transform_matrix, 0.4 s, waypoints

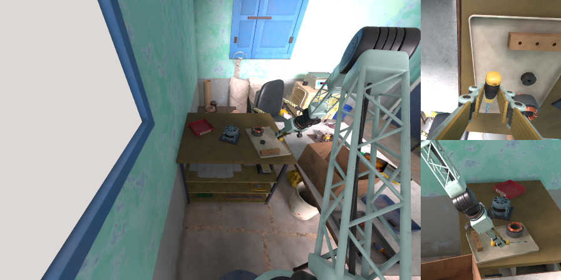R 983 -333 91, 52 10 -85, -8 99 7, 32. Base. Camera 64 211 837, 75 1 -66, 1 -100 0
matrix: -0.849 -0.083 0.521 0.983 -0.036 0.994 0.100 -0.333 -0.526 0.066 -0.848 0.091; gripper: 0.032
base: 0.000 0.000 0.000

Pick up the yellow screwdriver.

matrix: -0.916 0.222 0.335 0.961 0.293 0.939 0.180 -0.309 -0.274 0.263 -0.925 0.160; gripper: 0.022
